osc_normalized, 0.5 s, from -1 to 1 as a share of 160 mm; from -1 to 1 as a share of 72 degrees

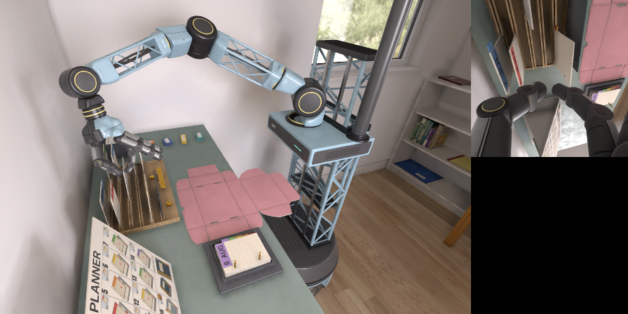R 820 119 223, -20 20 -96, -97 8 22, 7, tips 0 -16 176, 30 125 157, 0 14 178, -30 125 157. Base. Camera 728 865 717, -31 -78 -55, -94 35 3

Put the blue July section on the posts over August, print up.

[0.448, -0.174, -0.165, -0.054, -0.077, 0.086, 0.91, 0.000, 0.000, 0.000, 0.000, 0.000, 0.000, 0.000, 0.000, 0.000, 0.000, 0.000, 0.000, 0.000, 0.000, 0.000]
